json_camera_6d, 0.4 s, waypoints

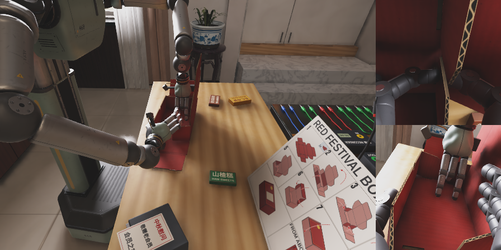R -93 -27 882, 15 -55 82, 94 -19 -30, 98, tips 0 -59 147, 23 58 149, 0 57 149, -23 58 149. L -18 -85 1090, 4 77 64, 15 -64 76, 0, tips 0 11 128, 23 -82 143, 0 -5 130, -23 -80 145. Base. Camera 586, 3 -81 -58
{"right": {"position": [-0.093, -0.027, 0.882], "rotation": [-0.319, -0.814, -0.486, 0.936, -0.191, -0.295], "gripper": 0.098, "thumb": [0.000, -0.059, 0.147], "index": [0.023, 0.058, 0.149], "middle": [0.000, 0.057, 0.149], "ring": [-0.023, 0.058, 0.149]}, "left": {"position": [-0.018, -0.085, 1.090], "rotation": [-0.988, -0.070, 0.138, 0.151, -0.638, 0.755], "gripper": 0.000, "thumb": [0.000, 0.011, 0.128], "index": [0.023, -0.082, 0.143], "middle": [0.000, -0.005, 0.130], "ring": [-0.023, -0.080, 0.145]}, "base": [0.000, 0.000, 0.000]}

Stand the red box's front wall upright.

{"right": {"position": [-0.091, -0.014, 0.893], "rotation": [-0.258, -0.825, -0.502, 0.954, -0.135, -0.269], "gripper": 0.080, "thumb": [0.000, -0.051, 0.146], "index": [0.023, 0.056, 0.147], "middle": [0.000, 0.055, 0.148], "ring": [-0.023, 0.056, 0.148]}, "left": {"position": [-0.023, -0.075, 1.100], "rotation": [-0.986, -0.068, 0.150, 0.155, -0.688, 0.709], "gripper": 0.000, "thumb": [0.000, 0.002, 0.122], "index": [0.023, -0.078, 0.145], "middle": [0.000, 0.012, 0.119], "ring": [-0.023, -0.080, 0.144]}, "base": [0.000, 0.000, -0.001]}
